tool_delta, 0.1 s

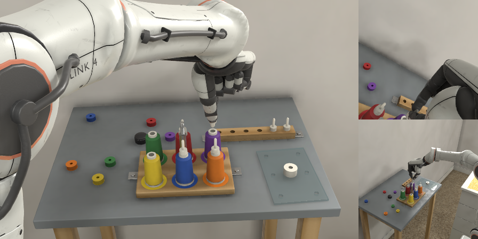R 46 490 761, 3 99 10, 18 -10 98, 0, tips 22 57 174, 23 78 176, 9 64 89, -14 61 80, -31 60 72. Camera 627, -3 55 83, 100 5 0

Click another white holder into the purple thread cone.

R500499503500500500500t501508497i501492497m500500500r500500500l501499500
